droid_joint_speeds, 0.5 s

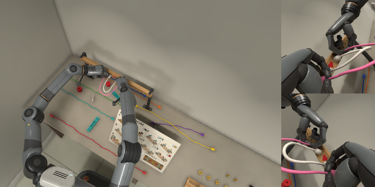R joints 132 27 -137 67 -131 -11 -78, 731 77 265, 40 32 -86, 62 59 51, 0, tips 17 37 108, 24 49 108, 6 44 65, -13 42 58. L joints 66 58 -51 58 -44 50 112, 740 177 264, 35 -40 -85, -45 73 -52, 0, tips 17 -37 108, 24 -50 108, 6 -44 65, -13 -42 57. Torso joints 549. Base. Camera 137 -252 1465, 44 13 -89, 41 -91 7

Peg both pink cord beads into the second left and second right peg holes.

[0.00, 0.00, 0.00, 0.00, 0.00, 0.00, 0.00, 0.93, -0.003, -0.024, 0.006, 0.002, 0.030, 0.007, 0.000, -0.001, 0.013, 0.000, -0.004, 0.012, 0.00, -0.01, 0.00, -0.01, 0.00, 0.00, 0.00, 0.93, -0.002, 0.025, 0.007, 0.003, -0.026, 0.007, 0.000, 0.001, 0.013, 0.000, 0.003, 0.013, 0.000, 0.000, 0.000, 0.002]
